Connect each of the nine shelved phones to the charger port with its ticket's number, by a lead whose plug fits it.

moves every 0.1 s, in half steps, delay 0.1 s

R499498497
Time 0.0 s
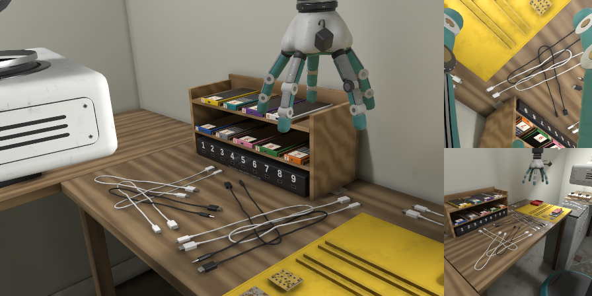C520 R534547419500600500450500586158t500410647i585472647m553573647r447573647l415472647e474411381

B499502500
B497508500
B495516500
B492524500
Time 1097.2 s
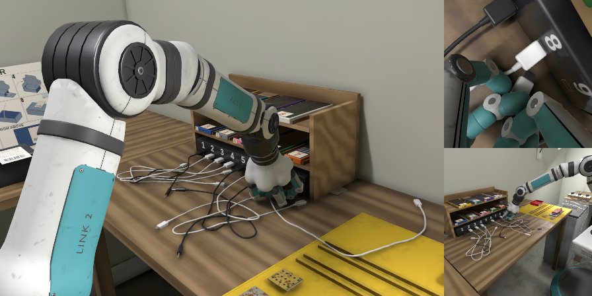C520 R523615477518589542567520429018t500477635i480507591m509510631r514500616l511489615e466517369

Rt500509496
Rt500509495
Rt500509495m496496496
Rt500509495m496496496
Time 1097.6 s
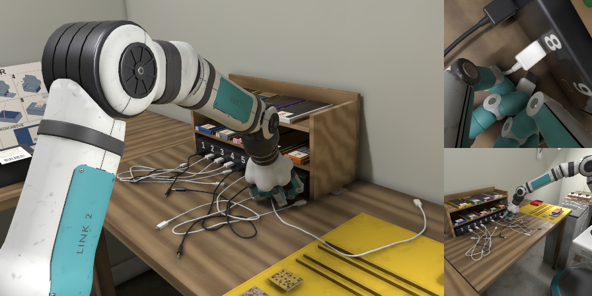C520 R523615477518589542567520429014t500483632i480507591m509511631r514500616l511489615e466517369

Rt500509495
Rt500509495
Rt500509495
hold
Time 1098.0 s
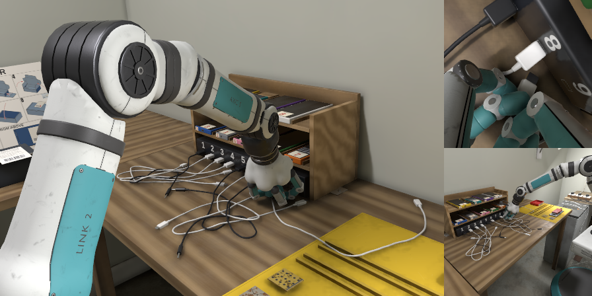C520 R523615477518589542567520429014t500486633i480507591m509513632r514500616l511489615e466517369

Rt500509494m497495496
R499502497
R499504497
hold
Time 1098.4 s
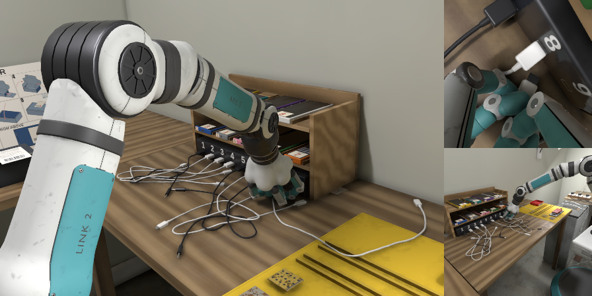C520 R523615477518589542567520429014t500487633i480507591m509514632r514500616l511489615e466517369

hold
R501502498
R501494498
R500482496
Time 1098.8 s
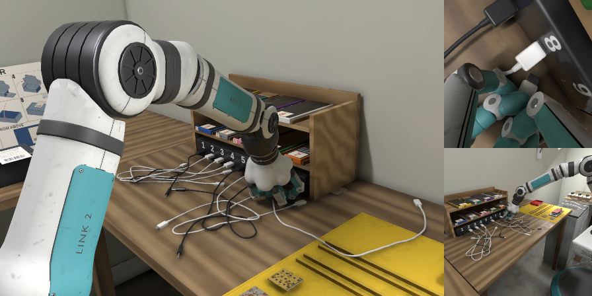C520 R523614477518589542567520429014t500487633i480507591m509515632r514500616l511490615e466517369

R499474497
R499472497
R499482497
hold
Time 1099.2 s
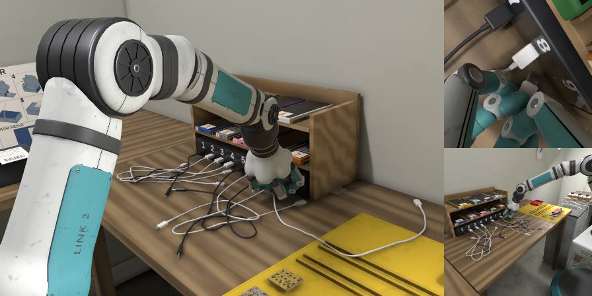C520 R523610477518589542567520429013t500488633i480507591m509516632r514500616l511490615e466516368

hold
R492496486501504498500
R482492471501510498500
R471488454501518498500
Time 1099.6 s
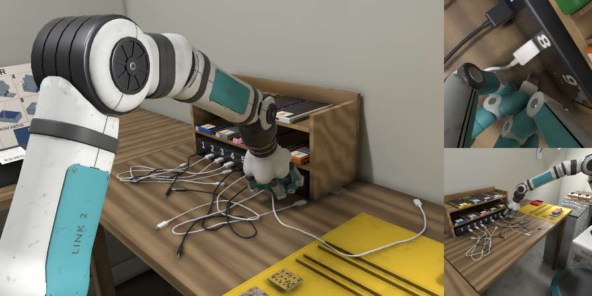C520 R522610475519589541566520427013t500488633i480507591m509516632r514500616l511490615e465516367

R469488441498522499500
R475490434498520499500
R485494432500518500500
R498498442500518500500
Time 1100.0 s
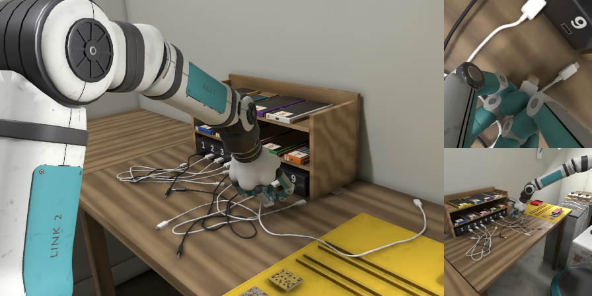C520 R516608461526589538553520417013t500488633i480507591m509516632r514500616l511490615e457509354

R510500457500516500500
R529500489500514500500
R545500518498512499500
R544502527497508501500
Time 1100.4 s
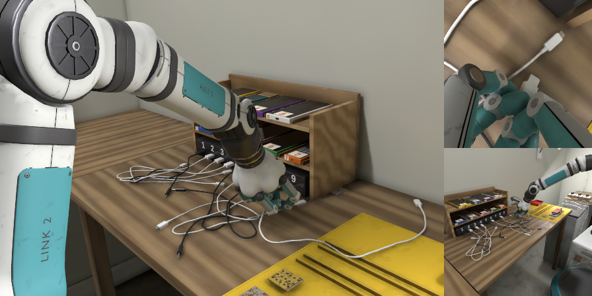C520 R522608458531589534544519412013t500488633i480507591m509516633r514500616l511490615e458509355

R532502520500506500500
R516498509
hold
hold
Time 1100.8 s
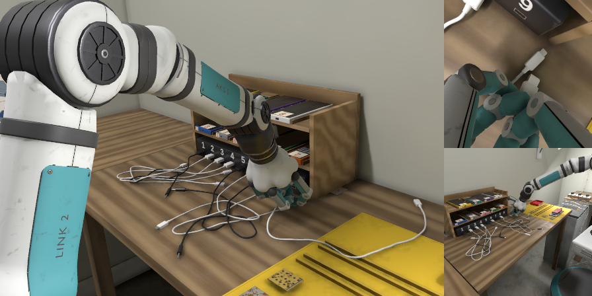C520 R527609461531589533541519411013t500488633i480507591m509516633r514500616l511490615e461511359

R499498497
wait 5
R499496497e499510497
Re497516496
Re497518494
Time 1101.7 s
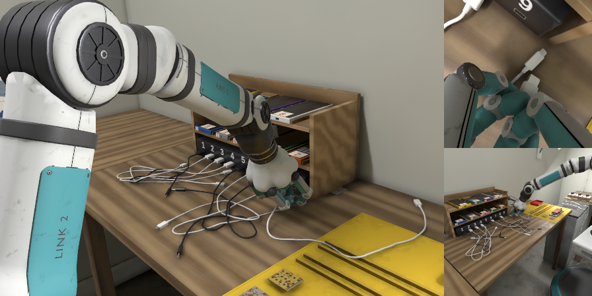C520 R527609461531589533541519411013t500489633i480507591m509516633r514501616l511490615e460513358

Re497520494
Rm497494496e497524494
R500496500t500508494e497528494
Re495530493
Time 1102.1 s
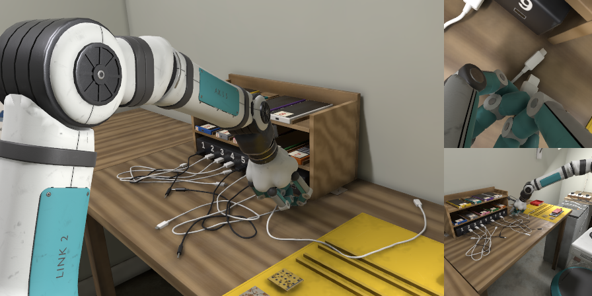C520 R527608461531589534541519411013t500488633i480507591m509516633r514500616l511490615e460516357

Rm498494497e495532493
Re496534491
R499496497e496536491
Re495538493
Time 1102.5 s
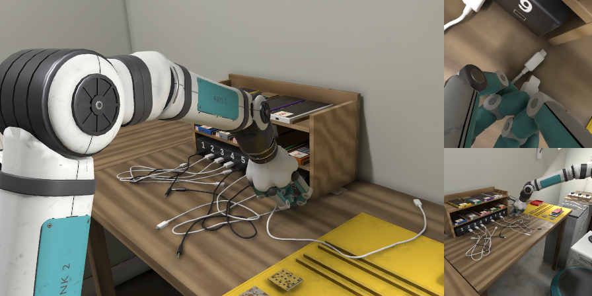C520 R527608461531589533541519411013t500489633i480507591m508517633r514501616l511490615e458525354

Re497538494
Re497538494
Re497538494
Re497538496
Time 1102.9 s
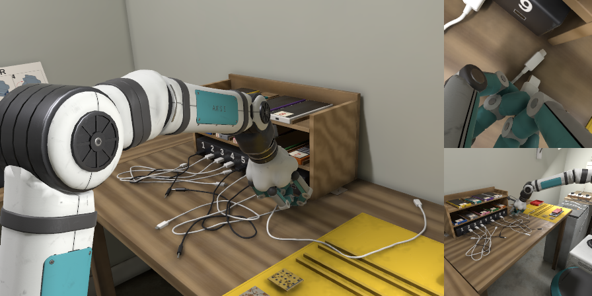C520 R527608461531589534541519411013t500490633i480507591m508517633r514501616l511490615e457534352

Re497538496
Re497538496
Re499538497
Re499538497
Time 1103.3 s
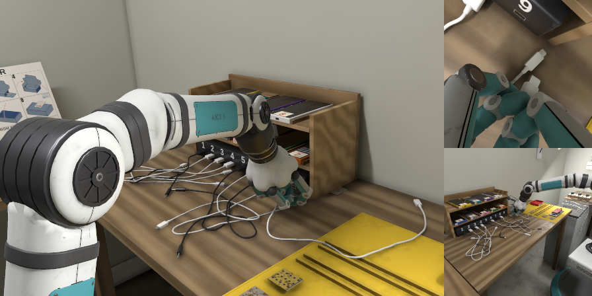C520 R527608461531589533541519411013t500490633i480507591m508517633r514501616l511490615e457540352

R499498497e498540499
Rm499495497e500542500
Re500542500
Re500538500
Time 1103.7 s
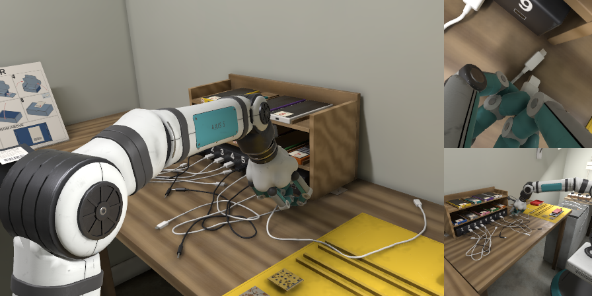C520 R527608461531589533541519411013t500489632i480507591m508517633r514501616l511490615e457549351

Rt500508494e502530501
Re501522503
R499500497e501518503
Rm498494497e501514503
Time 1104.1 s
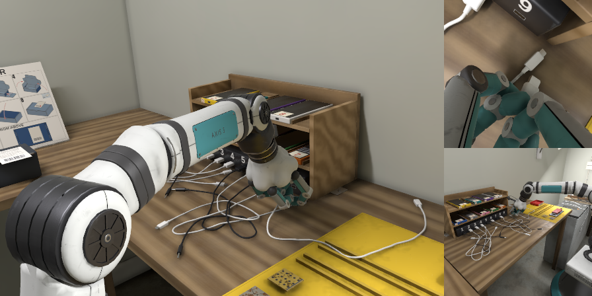C520 R527608461531589533541519411013t500490632i480507591m509518633r514501616l511490615e457556351

Rt500508494
hold
hold
hold
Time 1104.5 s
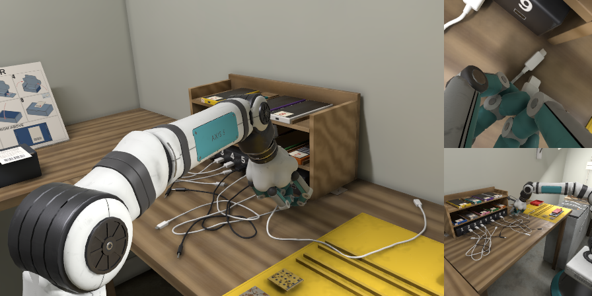C520 R526608461531589533541519411013t500491633i480507591m509518633r514501616l511490615e457557351

R508502507500502500500
R516504516499504497500
R525506525497506496500
R527508529497506496500
